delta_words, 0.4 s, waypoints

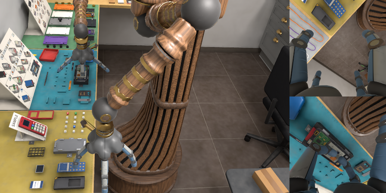R -284 1068 1458, 0 100 0, 10 0 -100, 13, tips 0 -16 163, 146 0 158, 0 16 163, -146 0 158. L -72 918 677, 0 100 0, -9 0 100, 195, tips 0 110 179, 110 0 179, 0 -110 179, -110 0 179. Base. Camera 1937, 6 64 76, 100 -9 0

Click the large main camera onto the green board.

R right 1 down 13 tipaway 0 open 1t500500500i500500500m500500500r500500500 L right 0 tipaway 0 B500500500
